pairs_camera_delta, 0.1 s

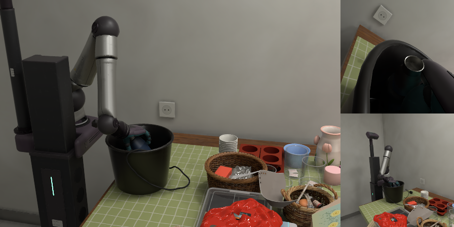R -135 138 1692, 21 80 55, 52 -57 64, 61, tips 16 8 125, 21 82 125, 4 85 125, -13 83 122, -27 78 109. Camera 865, -2 -93 -36

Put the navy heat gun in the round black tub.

position x=+0 y=+6 z=+2 rotation rx=-0.2 ry=+0.1 rz=+0.0 grip=-15 thumb thumb_x=+1 thumb_y=+44 thumb_z=-11 index index_x=+0 index_y=-22 index_z=-4 middle middle_x=+0 middle_y=-15 middle_z=-3 ring ring_x=+1 ring_y=-5 ring_z=+0 little little_x=+0 little_y=+0 little_z=+0
